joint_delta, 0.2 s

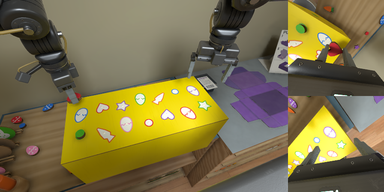R joints 141 48 -129 119 -76 28 2, 437 -366 349, 0 0 -100, -49 -87 0, 110. L joints 121 12 -114 96 -70 28 97, 529 108 312, 0 0 -100, 97 25 0, 43. Torso joints 758. Base. Head -18 47. Camera 125 -26 674, 65 -21 -73, -31 -95 0

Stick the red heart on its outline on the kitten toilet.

R500501500502500499501500 L496434536497504501559494 B500500500
